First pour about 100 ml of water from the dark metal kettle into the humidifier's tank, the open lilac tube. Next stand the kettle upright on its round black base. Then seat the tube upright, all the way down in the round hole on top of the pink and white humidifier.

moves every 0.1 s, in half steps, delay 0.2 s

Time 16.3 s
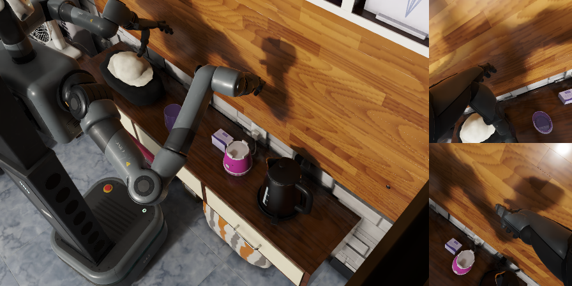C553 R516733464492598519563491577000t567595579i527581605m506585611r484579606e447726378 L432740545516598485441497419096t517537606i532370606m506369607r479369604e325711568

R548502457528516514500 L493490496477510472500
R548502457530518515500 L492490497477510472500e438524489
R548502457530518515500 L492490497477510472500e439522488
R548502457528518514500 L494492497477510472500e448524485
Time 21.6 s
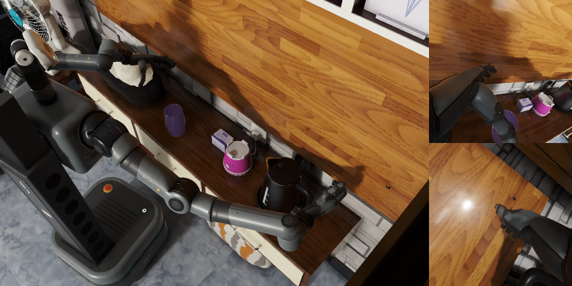C553 R577780414510494599599504490000t567595579i527581605m506585611r484579606e464774400 L430779542552563443426500433096t517537606i532370606m506369607r479369604e298768561

R500540500e500540500 L500540500e500540500
R500540500e500540500 L500540500e499540501
R499540501e500542500 L500540500e497540500
R500538500e500540500 L500538500e499538499
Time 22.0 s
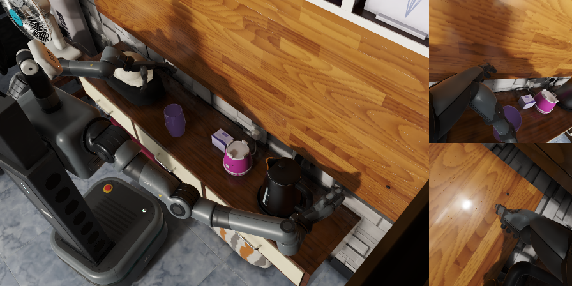C553 R577788414510494599599504490000t567595579i527581605m506585611r484579606e464783400 L430787542552563443426500433096t517537606i532370606m506369607r479369604e298777561

R500540500e500538500 L500538500e499540499
R500536500e500538497 L500538500e499538501
R500538500e499540499 L500540500e499540501
R500540500e500542500 L500540500e497540500
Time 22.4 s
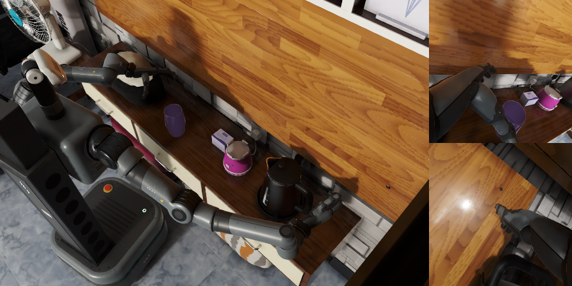C553 R577797414510494599599503490000t567595579i527581605m506585611r484579606e464791400 L430796542552563443426500433096t517537606i532370606m506369607r479369604e298785561

R500538500e500542500 L500538500e497540500
R500534500e499542499 L500534500e499538501
R499526499e497540497 L500526500e500532503
R500516500e499526499 L500516500e499522501
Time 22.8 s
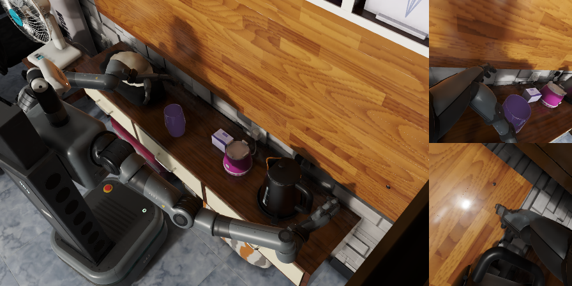C553 R577805414510494599599504490000t567595579i527581605m506585611r484579606e464800400 L430804542552563443426500433096t517537606i532370606m506369607r479369604e298794561

R500508500e500512500 L500508500e499510501
hold
hold
Lt500499500i500500501m500501500r500502501
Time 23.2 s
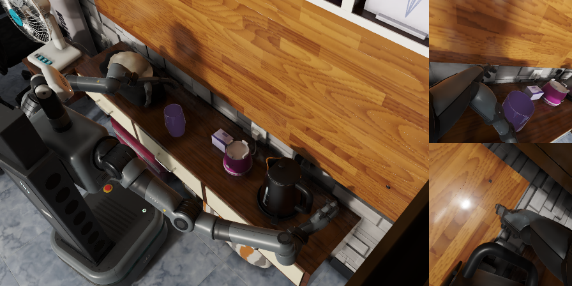C553 R577809414510494599599504490000t567595579i527581605m506585611r484579606e464806400 L430808542552563443426500433096t517537606i532370606m506369607r479369604e298799562

L501506496t500495504i499505505m500505505r501506505
L506510491
L513518484t500495504i499505504m500505504r501505504
L518526476t500498503i500501501m500501501r500503502
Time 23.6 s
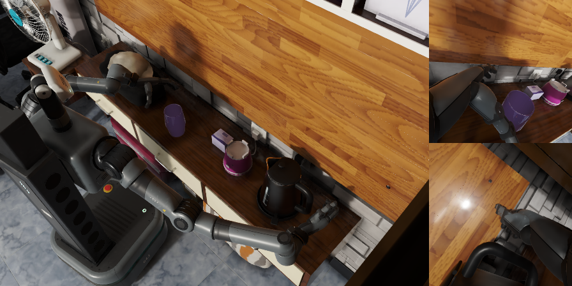C553 R577809414510494599599504490000t567595579i527581605m506585611r484579606e464806400 L431809541552563443426500433096t517534608i531373609m506372610r480373607e299799562

L524534467501500501500t500497502i500503502m500502501
L527540465t500500501i500502502m500502502r500502501
L525536469t500495504i499507505m500508506r501507505
L522530474t500490506i499508506m500508506r501507506
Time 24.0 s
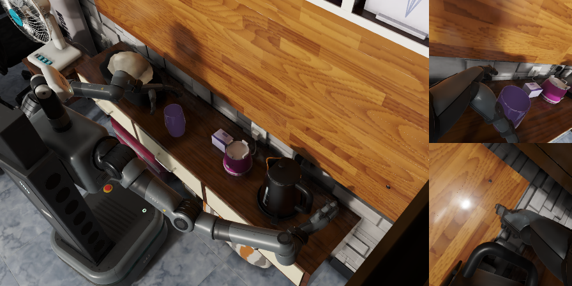C553 R577809414510494599599504490000t567595579i527581605m506585611r484579606e464806400 L436816534552564443426500433096t517530612i531377612m506375613r480377610e305807559

L520526477t500494504i500503501m500501500r500504504
L517524480t500503499i500501501m500502501r500500501
L513518484t500502499i500504503m500504503r500503502
L510512490t500500499i500503502m500504503
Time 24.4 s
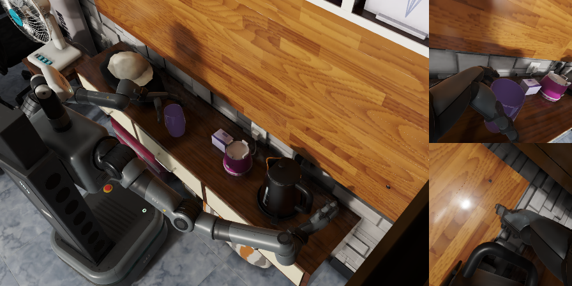C553 R577809414510494599599504490000t567595579i527581605m506585611r484579606e464806400 L440821530552564443426500433096t517523617i530383616m506381617r481383615e309811557

Lt500497500i500504502m500503502
Lt500496501m500502501
Lt500496502i500502501m500502501
Lt500490504i500506502m500504501r501506503
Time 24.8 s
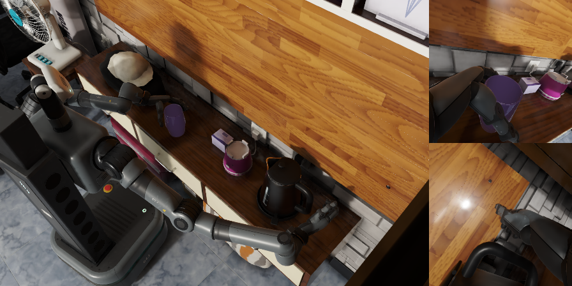C553 R577809414510494599599504490000t567595579i527581605m506585611r484579606e464806400 L441823528552564443426500433096t517522617i530387619m506385620r481386617e311814556

Lt500496503i500502502m500504503
Lt500497502m500504503r501505503
Lt500498502i500501502m500504503r500505502
Lt500494503i499505503m500505502r500505501
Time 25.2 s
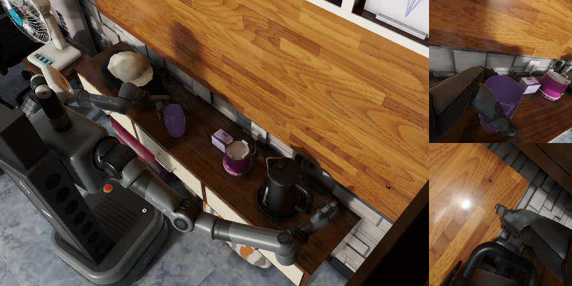C553 R577809414510494599599504490000t567595579i527581605m506585611r484579606e464806400 L441823528552564443426500433096t517516620i530390621m506389622r482391620e311814556

Li499507503m500506501r500505500
Lt500495502i500502501m500505500r500505500
Lt499498501m500504500r500505500
Lt500503499m500505500r500505500
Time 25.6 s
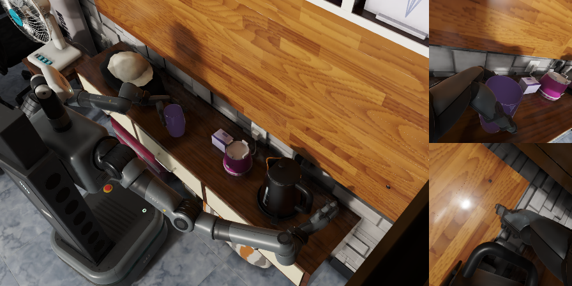C553 R577809414510494599599504490000t567595579i527581605m506585611r484579606e464806400 L441823528552564443426500433096t517511622i529394624m506396625r482397621e311814556

Lm500505500r500505500
Lt500503499m500505500r500505500
Lm500505500r500505500
Lm500505500r500505500
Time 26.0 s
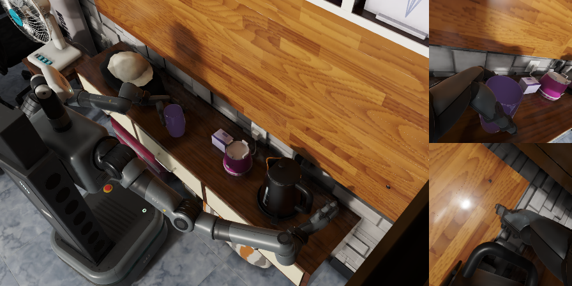C553 R577809414510494599599504490000t567595579i527581605m506585611r484579606e464806400 L441823528552564443426500433096t517513622i529393623m506402625r483403621e311814556

Lm500505500r500505500
Lt500496501i500502501m500501500r500497500
Lt500487504i500507503m500502500
Lt500478505i499512504m500504500
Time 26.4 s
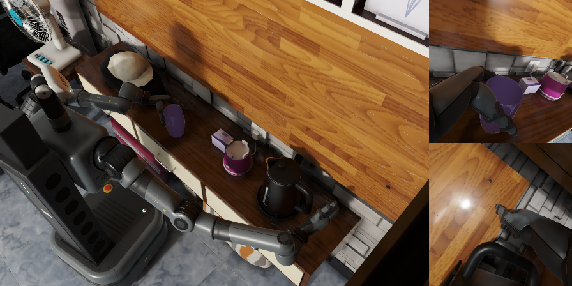C553 R577809414510494599599504490000t567595579i527581605m506585611r484579606e464806400 L441823528552564443426500433096t517514621i529393623m506406625r483408621e311814556

Lt500477504i499513503m500508500r500501500
Li499510503r500503500
Lm500511499r500502500
Li500508502m500512499r500500501
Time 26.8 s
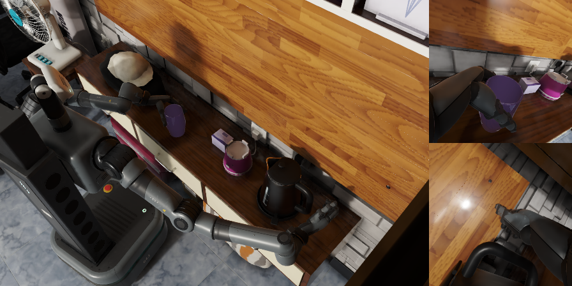C553 R577809414510494599599504490000t567595579i527581605m506585611r484579606e464806400 L441823528552564443426500433088t517507624i528400625m506404625r483406621e311814556

hold
hold
Lt500484503i500508502r500502500
hold
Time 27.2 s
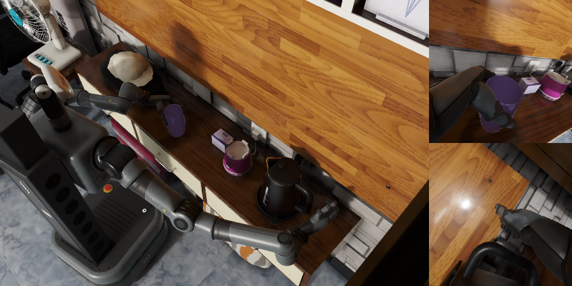C553 R577809414510494599599504490000t567595579i527581605m506585611r484579606e464806400 L441823528552564443426500433086t517505624i528400625m506405624r483406622e311814556

hold
L500498500
L500492500i500509502m500510500
L500480500
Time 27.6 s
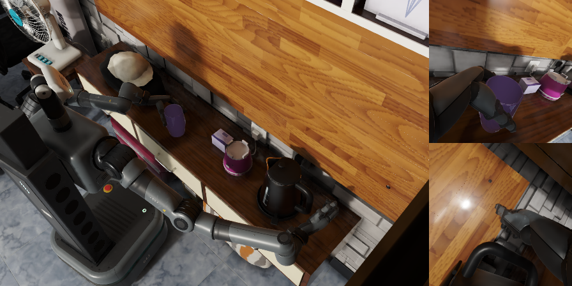C553 R577809414510494599599504490000t567595579i527581605m506585611r484579606e464806400 L441823528552564443426500433091t516509623i529399625m506405624r483407622e311814556

L500464500
L499456499i500506502m500511500e509476517
L500452500
L500460500
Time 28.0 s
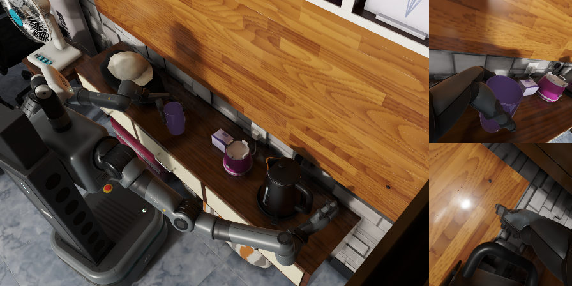C553 R577809414510494599599504490000t567595579i527581605m506585611r484579606e464806400 L441818528552564443426500433089t516508623i528401625m506405625r483406622e312812557

L500472500
L500484500
Lt502482503i500509502
hold
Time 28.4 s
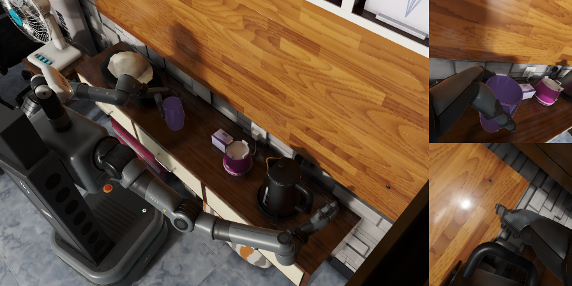C553 R577809414510494599599504490000t567595579i527581605m506585611r484579606e464806400 L441811528552564443426500433090t516508623i529398625m506405625r483406622e314808560

hold
hold
R493500504 L503496497t501480503i500508502m500513500r500503500
R486498511 L510492493500498500500t501479503i500508502r500503500
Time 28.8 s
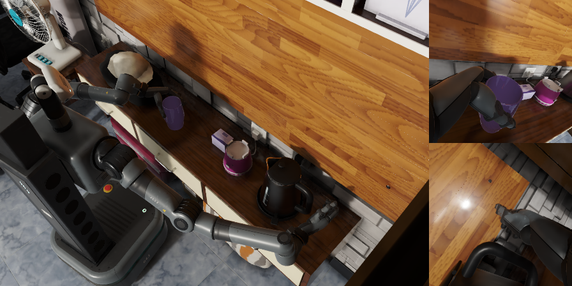C553 R577809414510494599599504490000t567595579i527581605m506585611r484579606e464806400 L441811528552564443426500433085t517505624i528402626m506405625r483406622e314808560

R473498521 L520486486500496500500i500509502m500513499r500501500
R462498530 L528482480500494500500i500509502r499499500
R459498533 L539474472500492500500
R463498528500500500500 L549466464501490499500i500509502m500512499r500501500
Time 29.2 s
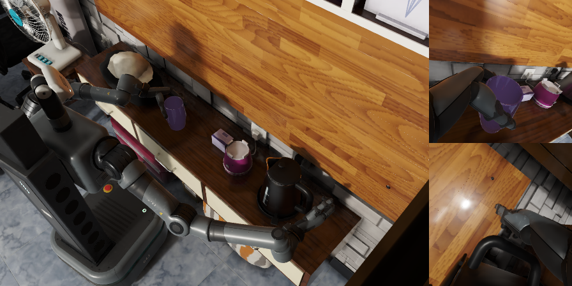C553 R573809417511494599599504490000t567595579i527581605m506585611r484579606e459812399 L445809526553564444427500431086t517506624i528401626m506406625r483407621e317808560

R472498523 L561460459501488499500i500508502r500503500e589492490
R480498520 L569456453500486500500e600484484
R485498516 L572452450499486499500i500510502r500499500e603478475
R487498513i499492497m500491496r501492496 L570452449499486499500i500511503r500498500e600474470
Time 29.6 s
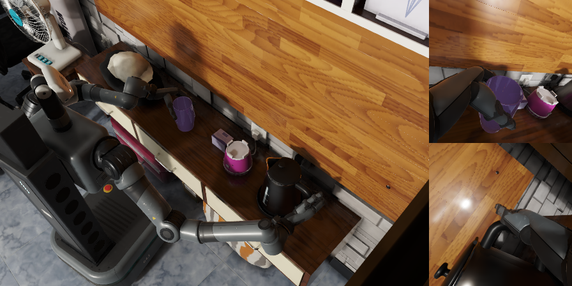C553 R566809423511494599599503489000t567595579i527581605m506585611r484579606e450820397 L456802518557564449433500426087t517506624i529399625m506406625r483407621e332809558

R492498509i499487493m500485492r500499499 L570454449500486500500i500510502r500499500e597460470
Ri499488493m500486492 L570454449500486500500i500508502r500502500e589434478
Ri499489492m500488491r500503502 L570452452500486497500t501479503i501508502r500503500e581404487
Ri499490491m500489490 L568454452500486497500i500509502r500502500e573394483
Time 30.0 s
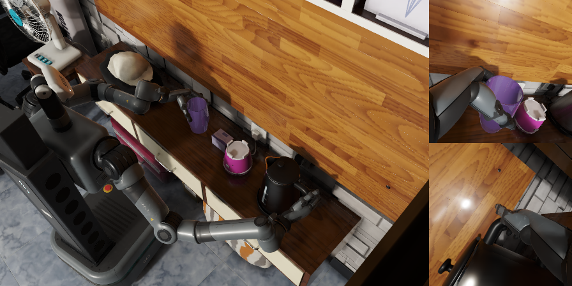C553 R564808425511494599599503489000t567595579i526571599m506573605r484577604e447822397 L472792507562564454441499419086t517506624i528401626m506405625r483406621e354802552

Ri500498499m500498498r500495496 L562458457499486499500i500511503r500499500e566418467
Rt499500500i500498498m500498498r500494496 L552464464499488499500i500511503e556448457
Rt497501500i500498498m500498498r500494496 L542470472499492499500i500510503
Rt496502500r500495497 L534474477500494500500t502479503i500511503m499511500r500502500
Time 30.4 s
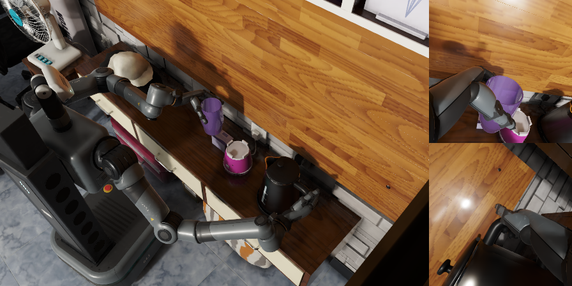C553 R564809425511494599599503489000t567595579i526564595m506564597r484575603e447822397 L487783498567563461450500414088t516506624i529399625m506406625r483406621e371783547

R500498503503502500500t495502499i500496497m500497496r500494497 L521482484500496500500i500510502m499511500e521480476
R503496503507502501500t495503499i500496496m500497496r500494497 L511490491i500511503m499511500r500501500e508480491
R504496504507502501500t496502499m500497496r500495497 L504494499500498497500i501509502m499512500r500499500e506484497
R506496506506502503500t496502499 Li501508502
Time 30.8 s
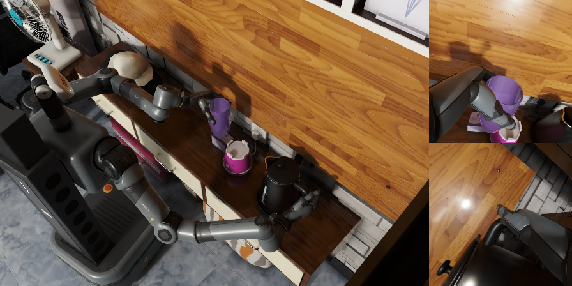C553 R565808425512493599599504489000t562597579i526562594m506561593r485569599e447822397 L493779493568563463453500412086t517505624i528401626m506405625r483407621e378777539

R506496506506502503500i500497497m500498497r500497498 Li501509502r500501500
R506494506508502503500m500498497r500497498 Li501509502m499512499
R506494506510502501500i500498497m500498497 Li501510502m499512499
R506494506508500503500t499500500i500498496m500498497r500497498 Li501509502r500499500
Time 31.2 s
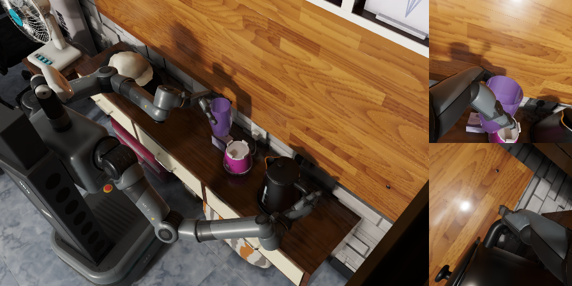C553 R566808426513491599599506487000t558599578i525559593m506558589r485565596e447823398 L494778493569563464454500411086t517505624i528400625m506406625r483406621e379775539

R506494503508500503500i500498496m500498497 Li501508502m499513500
R506494503508502503500i500498496m500498497r500498498 Li501507502m499512500r500501500
R504492501i500498496m500498497r500498498 Li501509502m499512500
R504488501504504501500i500498496r500498498 Li501510502m499511499
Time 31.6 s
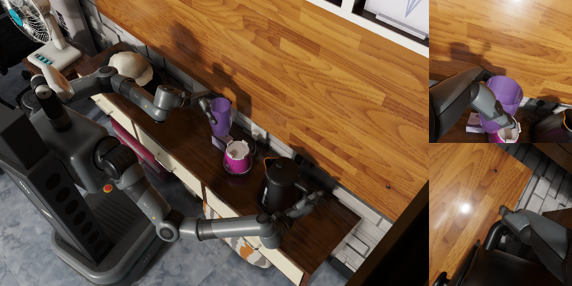C553 R568808427515487598599508486000t557599577i525556592m506555586r485563593e448823399 L494779493569563464454500411087t517505624i529399625m506406625r483406621e379775539

R504482501504506501500i500498496m500499497r500498498 Li501510502m499512499r500499500
R506476503504508501500i500498496m500499497r500498498 Li501508502
R507470501503510503500i500498496m500499497r500498498e494494486 Li501507502m499513500
R507464501504512504500i500498496m500499497r500498498 Li501508502m499512500r500501500
